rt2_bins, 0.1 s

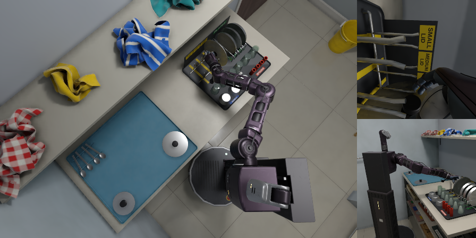R 142 -748 116, -40 -68 -62, 78 -60 17, 48, tips 13 9 104, 20 69 106, 5 70 106, -9 34 51, -19 33 46. Base. Camera 360 -102 1290, -1 -21 -98, -100 1 0

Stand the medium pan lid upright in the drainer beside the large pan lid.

0 128 128 128 128 128 128 105 128 128 128 128 128 128 128 128 128 128 128 128 128 128 128 128 128 128
